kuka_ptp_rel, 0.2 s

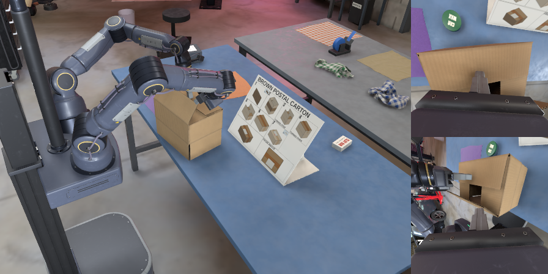R joints 25 31 22 86 15 72 -27, 492 -169 292, -6 72 -70, 26 -66 -70, 0. L joints 11 64 62 78 115 -75 -126, 548 -1 210, 8 -22 -97, -5 -98 22, 0. Torso joints 569. Base. Camera -128 -1262 1083, 41 68 -61, 86 -51 1

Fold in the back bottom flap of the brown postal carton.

R: PTP_REL {A1 -3.78, A2 -3.68, A3 -1.77, A4 4.67, A5 -2.34, A6 -4.60, A7 7.78}
R: GRIP(0.4)
L: GRIP(4.4)
